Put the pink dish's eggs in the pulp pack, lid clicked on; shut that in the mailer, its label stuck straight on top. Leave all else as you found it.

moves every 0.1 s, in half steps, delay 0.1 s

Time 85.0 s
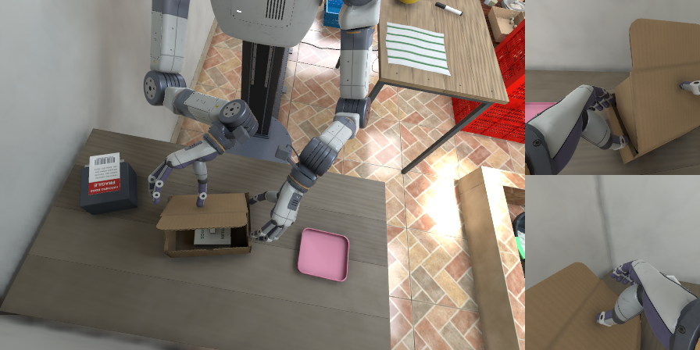C564 R464652306482559421406466496078t516501625i521593626m504593625r487593621l472594608e441667396 L506676304433575499499500600070t518495625i524408625m504411625r487410622l473410609e584674390

R527472472517486552500 Lt495502500i496505501
R527474472516478550500t500499500e479466470 Lt494502500i496506501
R527476470514466540500e462470481 Lt493502500i495507501
R526478468513454527500e449476492 Lt493502499
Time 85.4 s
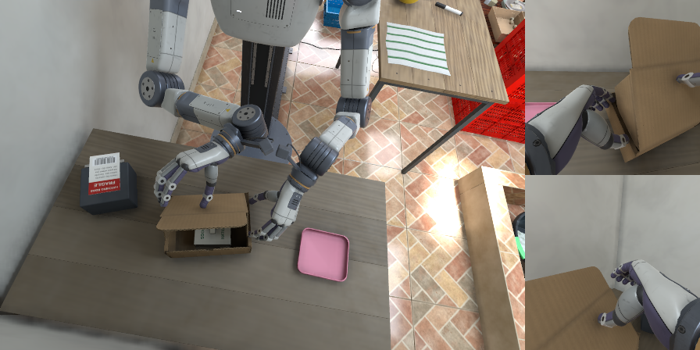C564 R469645302469558425424437483077t513501624i521593626m504593625r487593621l472594608e439661389 L507676305433575499499501600071t519494625i524407625m504411625r487410622l473410609e584674391

R528480467512448519500t502499500e444480499 Lt492502499i495508500
R527484470514450514500t503499500e445478498 Li494508500
R520492475523460508500e462474492 Lt499500500i494509500
R513500478531474502500 Lt503500501
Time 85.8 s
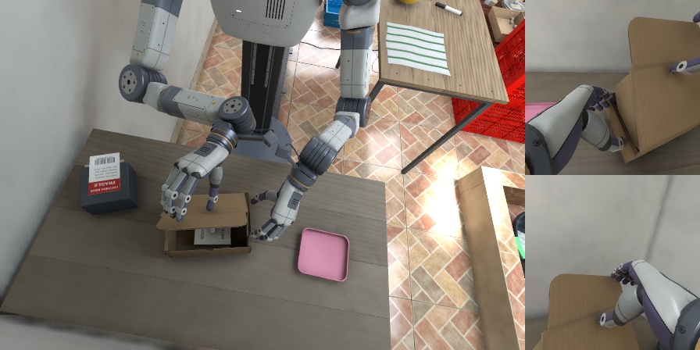C564 R476641296488563423449430450079t515499624i521593626m504593625r487593621l472594608e427654387 L506676304433574497499503600072t511496624i524407625m504411625r487410622l473410609e584675391

R505506481539488499500 Lt504499501i493510501
R501510482540496499500t500501500 L499526503509500496500i493511500
R500514483542500498500 Li493512500
R500516483542500498500 Li492512500
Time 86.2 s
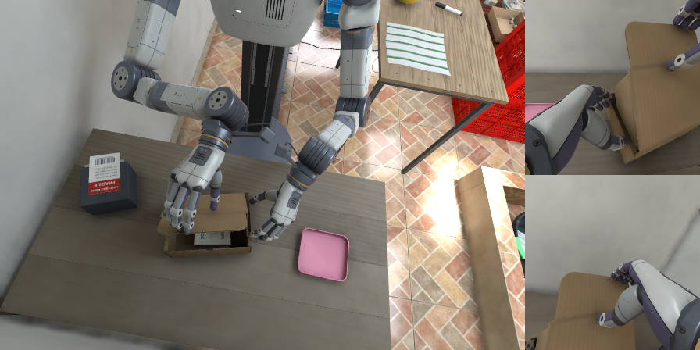C564 R477642294494579439455443431080t516499624i521594626m504594625r487593621l472594608e428650384 L506676305433575496498503600072t514496625i523407625m504411625r487410622l473410609e584675392

R499514481543500500500e523464467 Li492513500
R499514481543500500500i499497499 Li492514500
R497514482544500497500
R499516481544500497500i499496500 Li492515500
